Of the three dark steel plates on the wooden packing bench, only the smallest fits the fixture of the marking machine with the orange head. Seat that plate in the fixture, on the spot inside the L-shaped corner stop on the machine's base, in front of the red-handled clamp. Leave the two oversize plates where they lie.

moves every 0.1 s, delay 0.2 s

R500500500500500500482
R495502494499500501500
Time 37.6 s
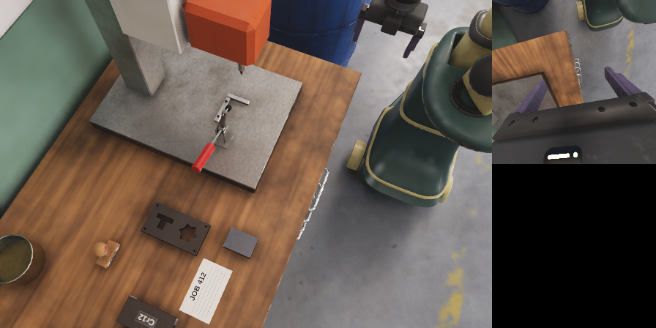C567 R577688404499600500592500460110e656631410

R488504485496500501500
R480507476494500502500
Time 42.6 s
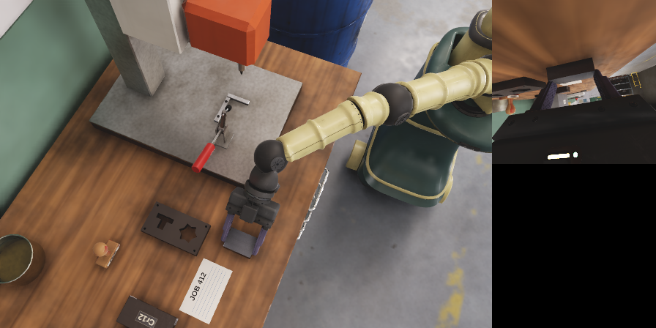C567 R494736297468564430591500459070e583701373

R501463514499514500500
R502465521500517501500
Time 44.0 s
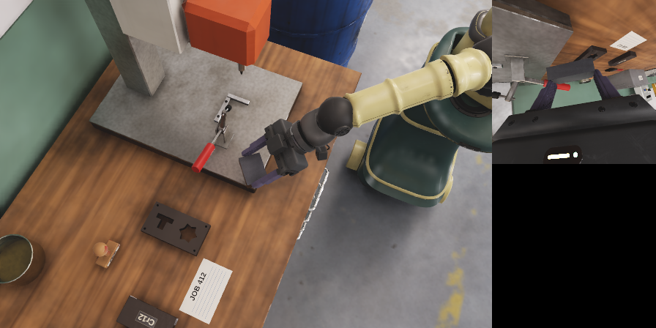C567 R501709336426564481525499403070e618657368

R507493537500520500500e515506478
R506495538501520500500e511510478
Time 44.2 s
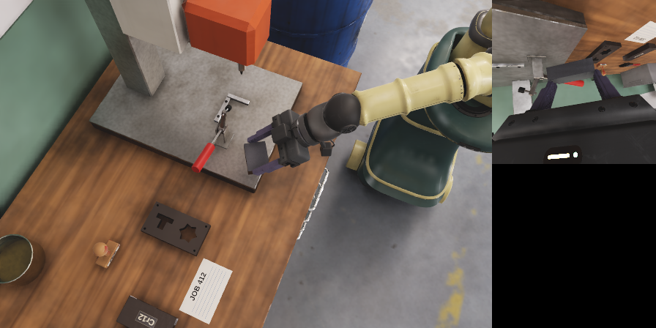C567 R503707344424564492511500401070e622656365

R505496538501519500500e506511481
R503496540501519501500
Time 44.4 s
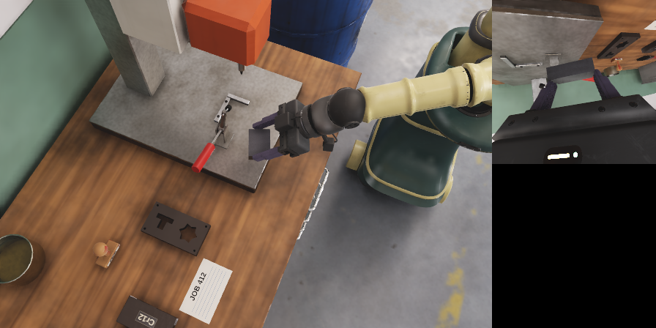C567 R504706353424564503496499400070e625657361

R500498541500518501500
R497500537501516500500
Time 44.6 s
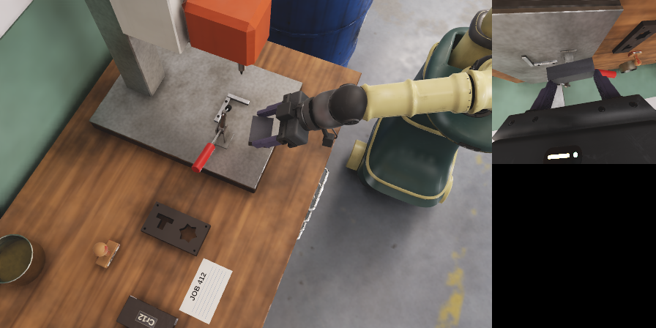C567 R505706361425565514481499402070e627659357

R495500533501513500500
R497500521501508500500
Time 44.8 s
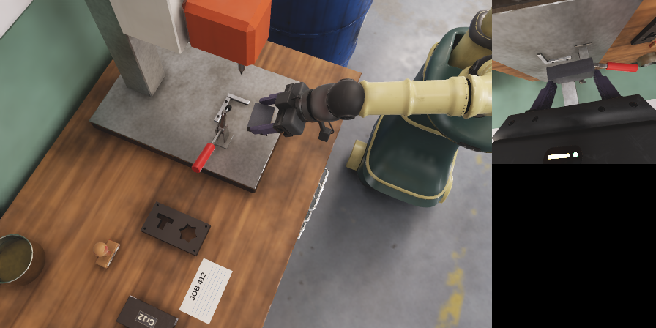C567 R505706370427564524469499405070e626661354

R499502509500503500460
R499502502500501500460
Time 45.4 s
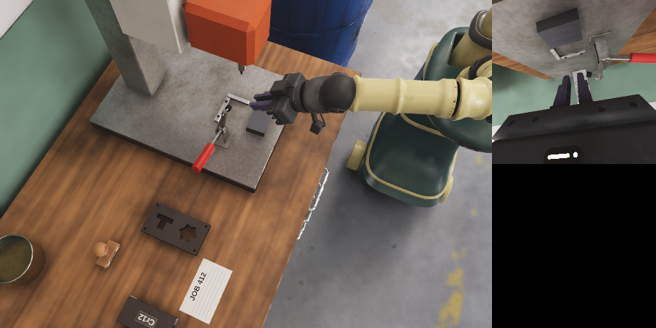C567 R504706377430564531459500409004e623664353

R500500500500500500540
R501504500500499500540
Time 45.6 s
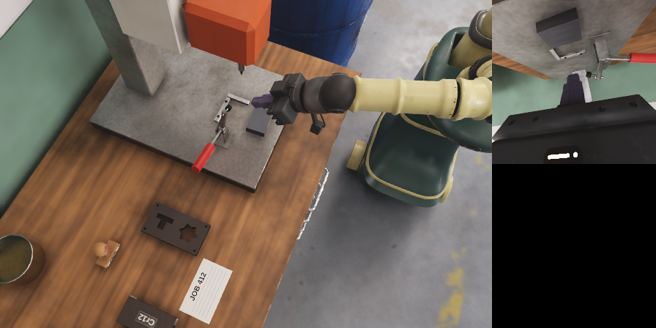C567 R503706377430564531459500409000e623665353

R502510500500497500540
R502514501500496500540
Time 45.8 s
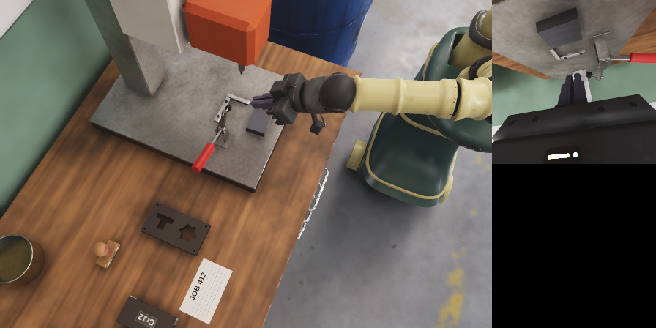C567 R503706377430564531459499409014e623665353

R502516501500496500540
R502518501500497500528
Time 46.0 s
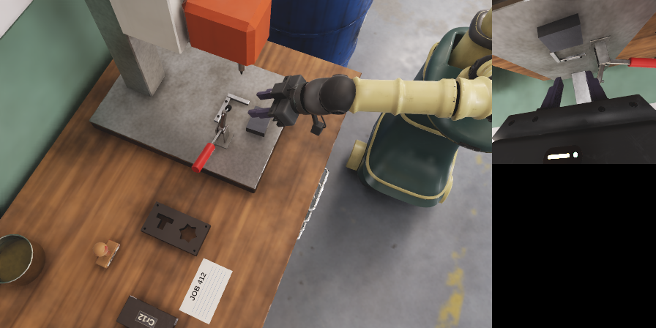C567 R504709377429564529462500408054e623664353

R503518501
R502518501
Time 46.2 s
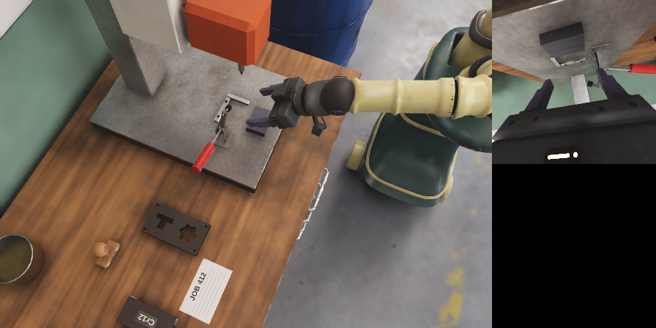C567 R504713377428564527464500407092e624663354

R501518501
R501518501500500499500
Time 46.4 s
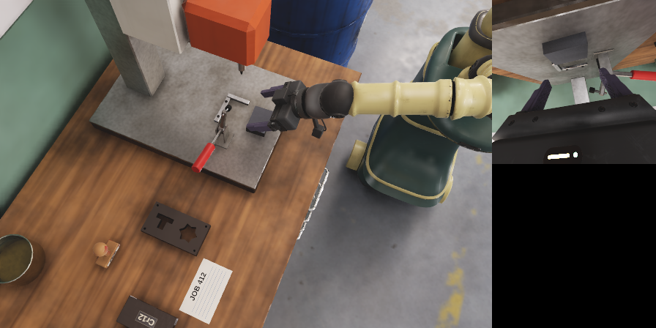C567 R505717378428564527465500406092e624663354

R501516500
R501513500
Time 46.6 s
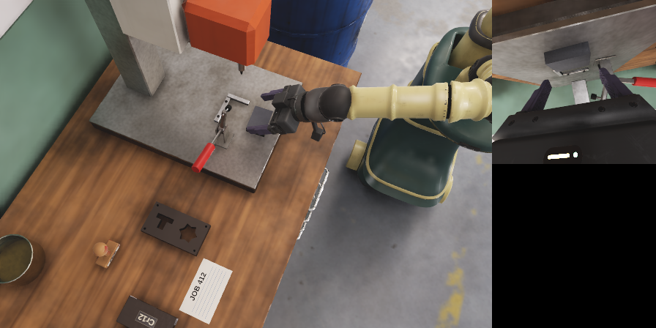C567 R505721378428564527465500406092e623664353

R500511500
R500506500
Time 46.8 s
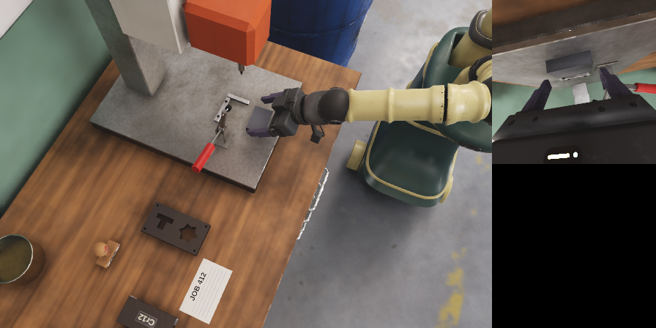C567 R505724378428564527465500406092e622665353

hold
hold
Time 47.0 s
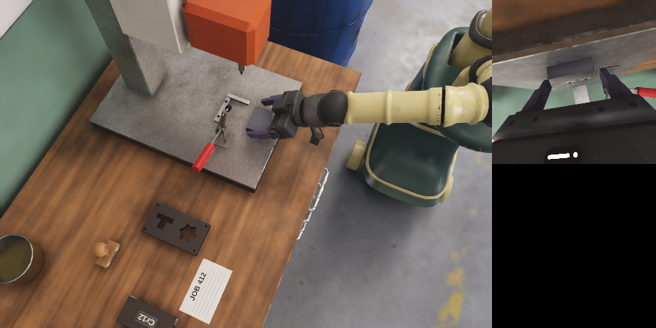C567 R505727378428565527465500406092e622666352

hold
R500500500500500500460
R500500500500500500460
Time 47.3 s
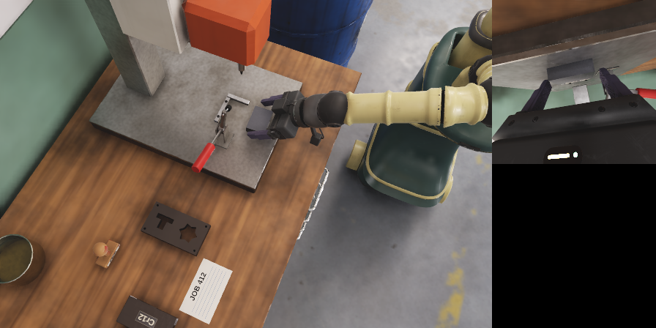C567 R505727378428565527465500406092e622666352

R500500500500500500460
R500499500500500500490
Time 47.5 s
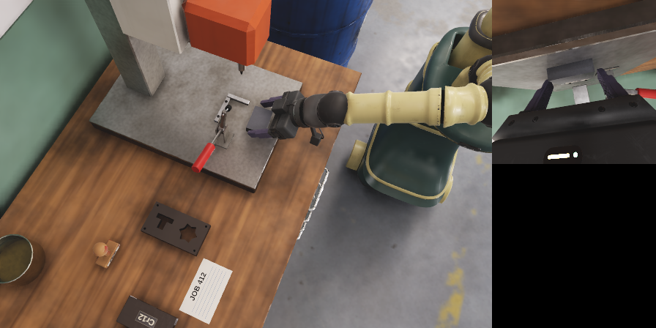C567 R505727378428565527465500406074e622666352

R500499500500500500490
R500499500501500500490
hold
R499494501
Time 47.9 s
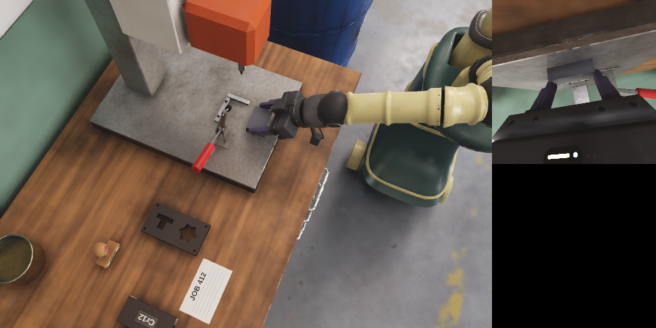C567 R505727378428565527465500406070e622666352

R497487502
R491483504500501501500
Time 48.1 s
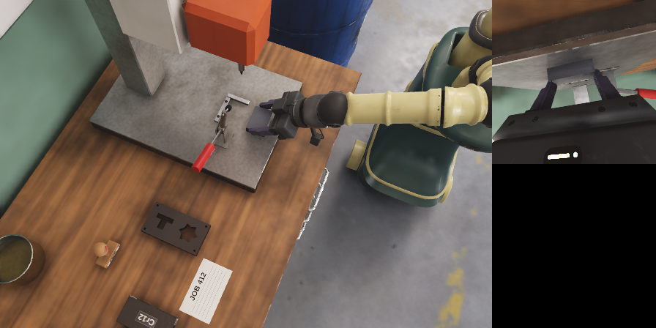C567 R505727378429565527465500406070e622666352

R485486506499503501500
R479492507500503500500
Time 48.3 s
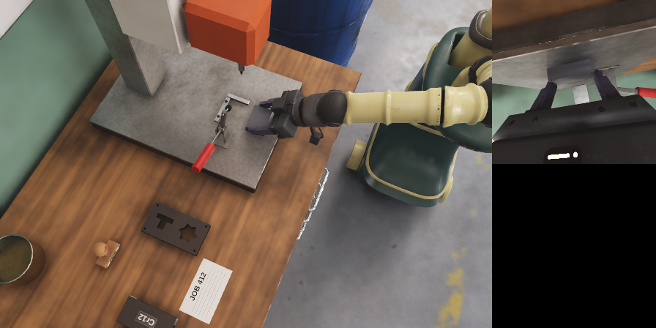C567 R504725378429565527465501406070e621666353

R476497508500503500500
R478503509500502501500
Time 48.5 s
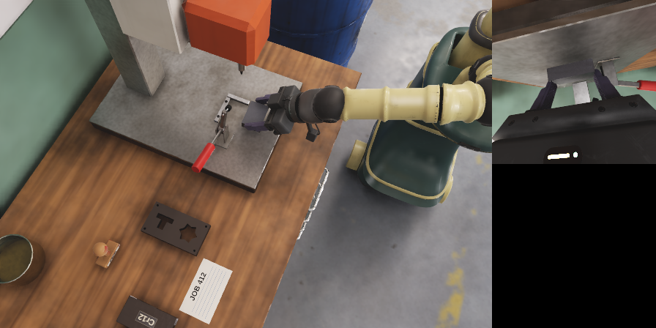C567 R501722379429565528463500407070e619667353

R482506508500501501500
R487507507
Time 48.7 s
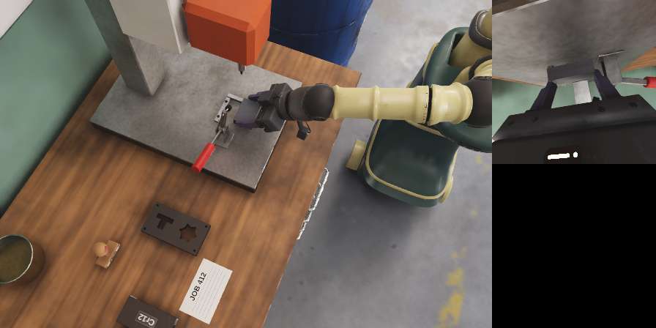C567 R496722381430565530461500408070e614670355

R491507507
R494506505
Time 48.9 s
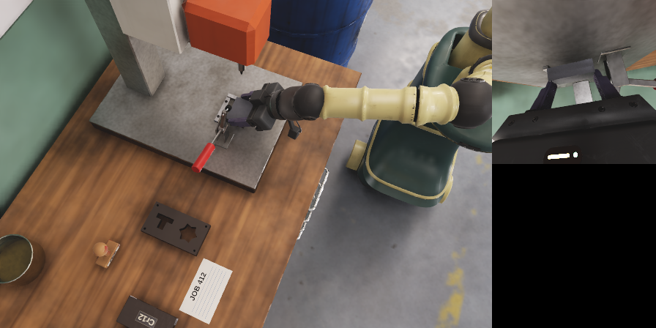C567 R492724383430565531460500408070e610673356

R497504503
R499501502
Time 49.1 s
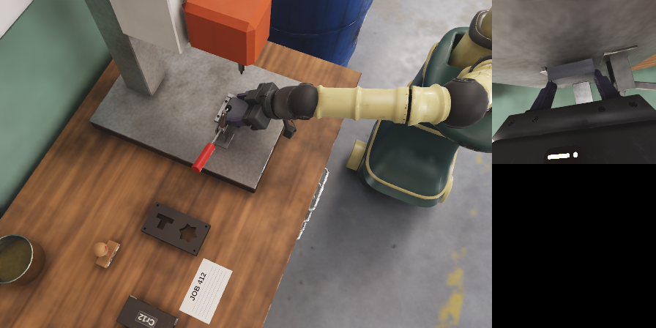C567 R489726384430565531460500409070e607675357

R500500501
hold
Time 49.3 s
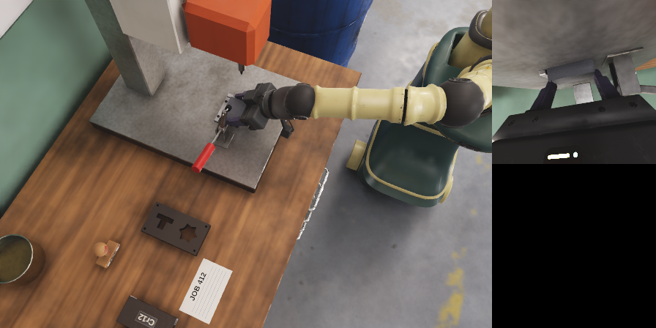C567 R488727385430565531460500408070e606675357

hold
R501498500500500500500
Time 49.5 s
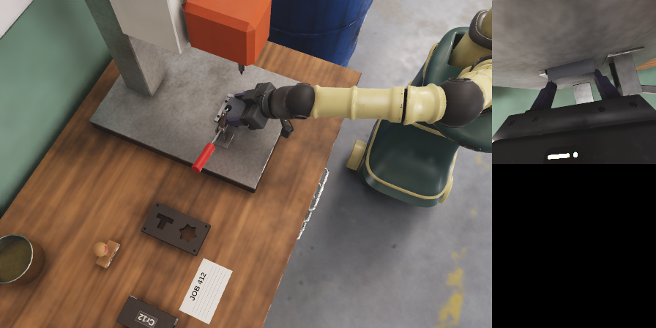C567 R488727385430565531460500408070e606675358

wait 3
R500500500500500500510
hold
hold
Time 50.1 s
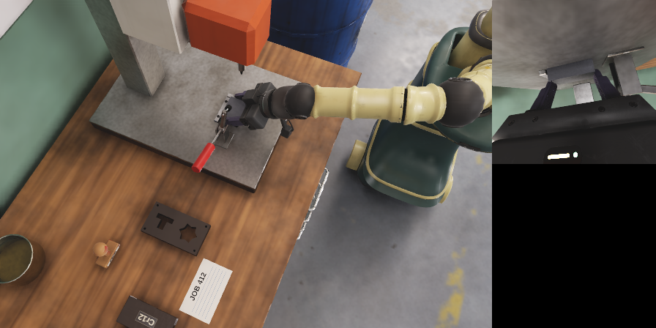C567 R488727385430565531460500408070e606675358

R500500500
R502498500
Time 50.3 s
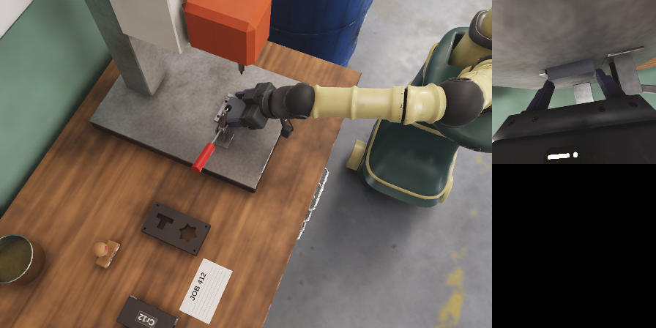C567 R488727385430565531460500408080e606675358

R508492497501500500500
R515484494
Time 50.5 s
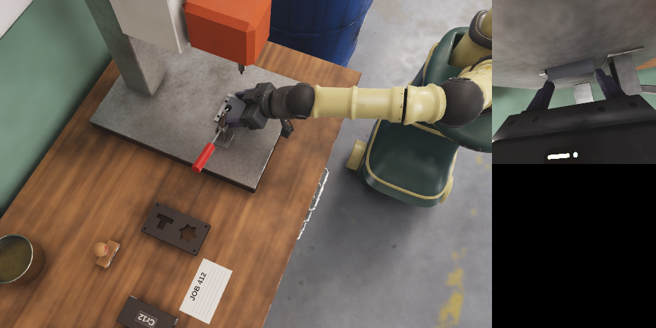C567 R488727385430565531460500408080e606675358

R523476490
R529471488
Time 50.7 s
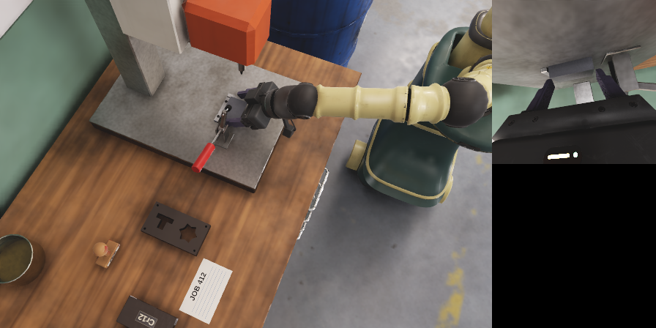C567 R491725384430564531460500408080e608674357

R534467486
R536466485
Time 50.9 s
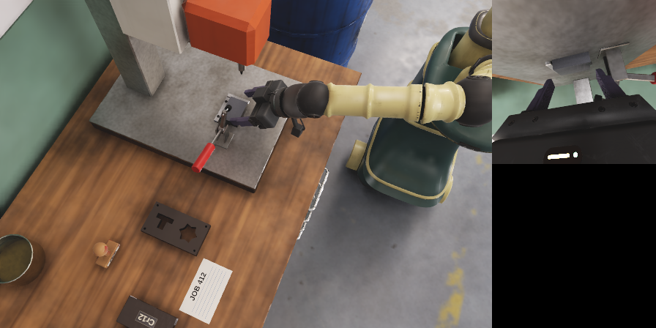C567 R496719382430564531460500408080e613671355

R536467485
R534470485
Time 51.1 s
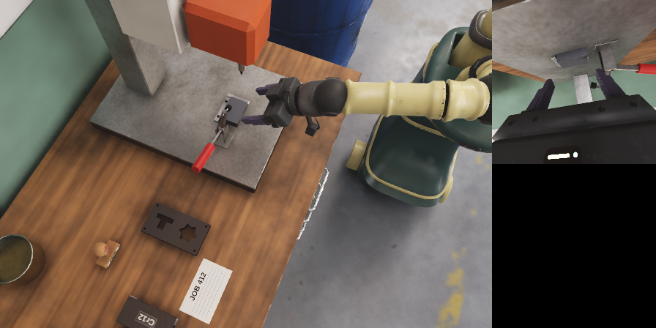C567 R504712379430564531460500408080e620666354

R529476487
R523482490
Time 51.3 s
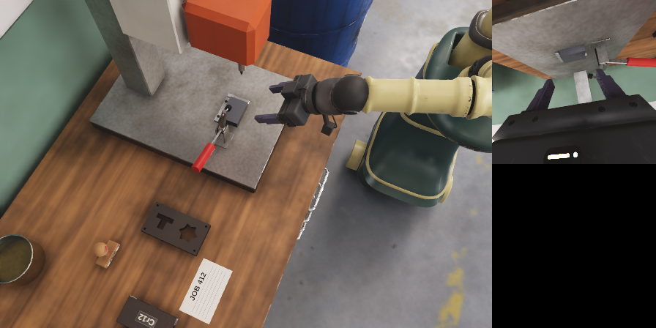C567 R511705375430564531460500408080e629661352

R512490495
hold
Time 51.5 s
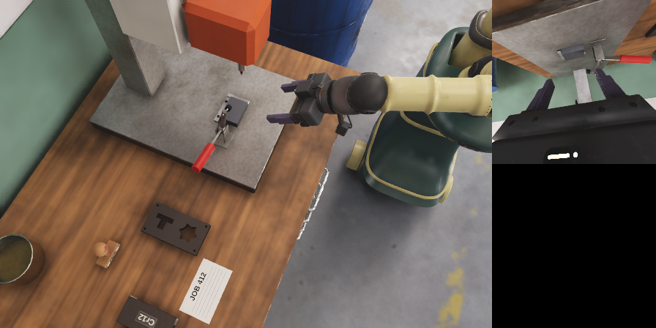C567 R517700373430564531460500408080e636658351

hold
hold
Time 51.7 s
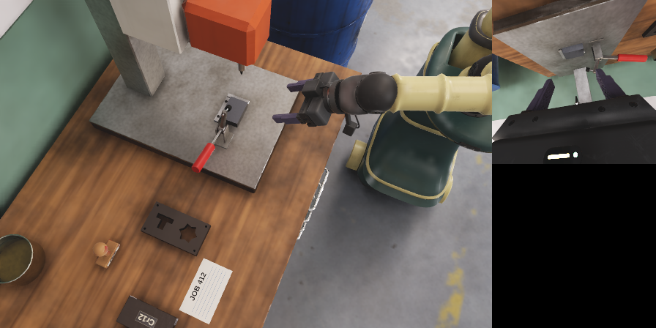C567 R519698372430564531460500408080e639657351

hold
hold
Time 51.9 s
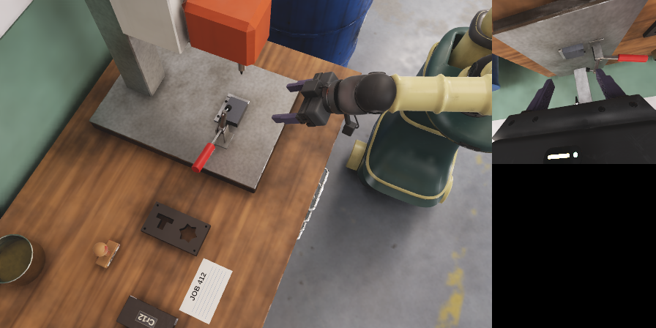C567 R519698372430564531460501408080e639657351

hold
hold
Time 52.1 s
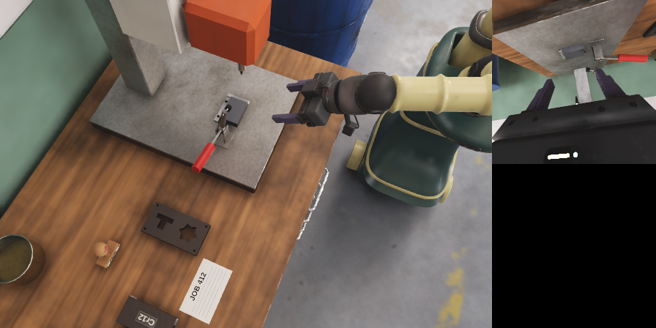C567 R519698372430564531460501408080e639657351

hold
hold
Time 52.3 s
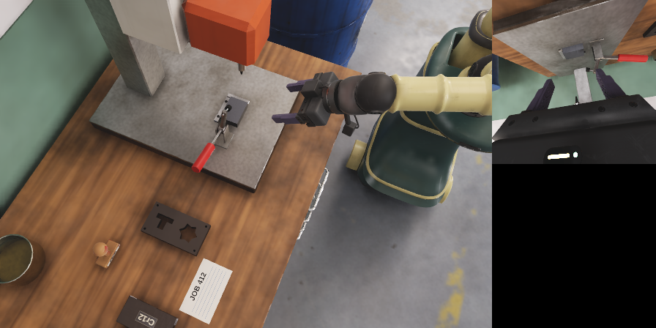C567 R519698372430564531460501408080e639657351

hold
hold
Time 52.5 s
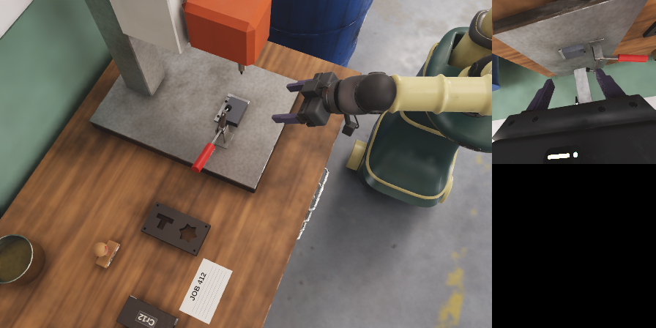C567 R519698372430564531460501408080e639657351

done
